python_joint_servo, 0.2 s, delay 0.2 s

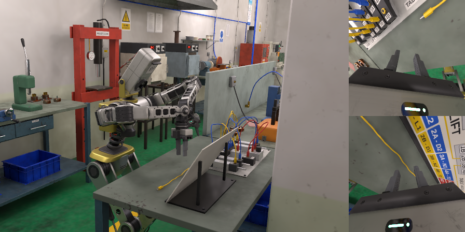R joints 108 34 -100 96 95 -92 -8, 481 -163 123, 12 -14 -98, 91 -37 16, 38. L joints 123 29 -114 116 100 -92 34, 390 162 123, 15 37 -92, -68 -63 -37, 38. Torso joints 353. Base. Camera 1209 -1585 672, -47 86 -22, 87 49 4
right.servo_j([1.880, 0.602, -1.749, 1.674, 1.651, -1.606, -0.133])
right.gripper.move(0.038)
left.servo_j([2.143, 0.506, -1.998, 2.031, 1.749, -1.604, 0.595])
left.gripper.move(0.038)
torso.move(0.353)
base.move(0.000, 0.000, 0.000)

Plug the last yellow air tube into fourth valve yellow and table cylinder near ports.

right.servo_j([1.904, 0.648, -1.873, 1.694, 1.584, -1.756, -0.330])
left.servo_j([2.045, 0.317, -2.011, 1.789, 1.785, -1.699, 0.291])
torso.move(0.354)
